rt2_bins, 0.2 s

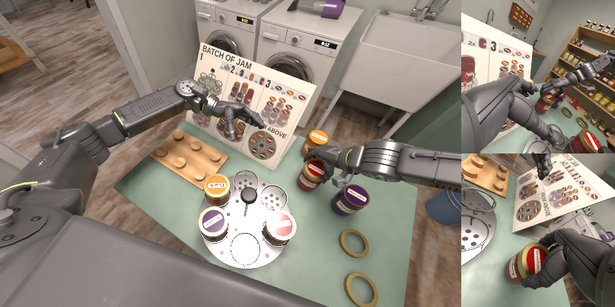R 473 -129 101, -2 0 -100, 77 64 -1, 65, tips 12 3 105, 18 80 106, 3 81 105, -12 77 102, -23 74 92. L 481 87 192, -61 -71 -35, -75 66 -1, 81, tips 12 11 103, 18 -85 105, 3 -89 106, -11 -91 102, -23 -88 86. Base. Camera 121 22 601, 54 17 -82, 30 -95 0

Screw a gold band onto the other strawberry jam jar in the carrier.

0 129 129 129 127 127 49 96 128 128 128 128 128 128 128 128 128 128 128 128 128 128 128 128 128 128 128 128 128 0 128 128 128 128 128 128 128 128 128 128 128 128 128 128 128 128 128 128
